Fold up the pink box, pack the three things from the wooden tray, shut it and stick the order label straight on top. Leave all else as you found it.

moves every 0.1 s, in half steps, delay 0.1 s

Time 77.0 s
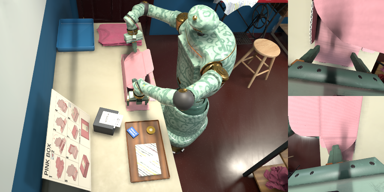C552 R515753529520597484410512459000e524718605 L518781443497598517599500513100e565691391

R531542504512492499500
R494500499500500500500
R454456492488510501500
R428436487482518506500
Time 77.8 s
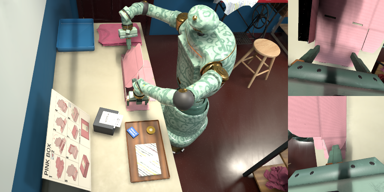C552 R497743527511595471404502473000e522716603 L518781443497598517599500513100e565691390

R396482481483526500500
R394490482480524497500
R402494483482522496500
R437498490489514498500
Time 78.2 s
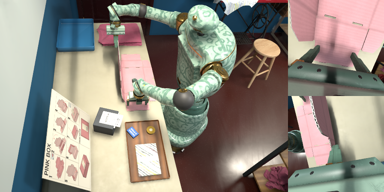C552 R476741524506591458401502490000e518718596 L518781443497598517599500513100e565691391

R474500495
hold
hold
hold
hold
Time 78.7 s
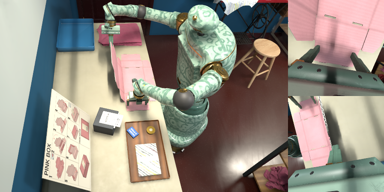C552 R473741523505590457400502492000e518718595 L518781443497598517599500514100e565691391

R496502498
R495502496
hold
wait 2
R494514539507500500500
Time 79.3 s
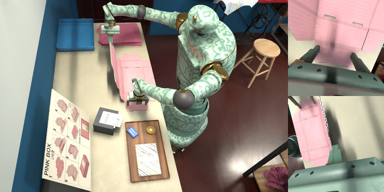C552 R473741523505590457400502492000e517718594 L518781443497598517599500514100e565691391

R496528578516500498500
R519538588516500498500
R547544570512498499500
R569548546
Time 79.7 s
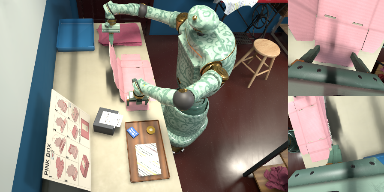C552 R476747537505593464400503492000e524719605 L518781443497598517599500514100e565691391

R578550524 L502516499
R576556495500498500500 L508488497500494500500
R569560468497494500500 L517456492497494500500
R562562449496492501500 L534430489494496499500
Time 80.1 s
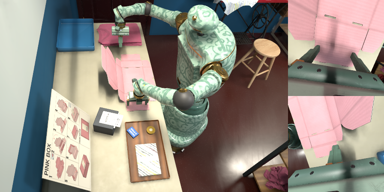C552 R491758540505594466400502491000e532724614 L519780443498599517599500515100e567688390

R557562442496492501500 L550428487492498499500
R554564439496492501500 L556434485492498499500e548458481
R548560441497492502500 L554440485492500499500e549474476
R531538462 L537460490e533494480
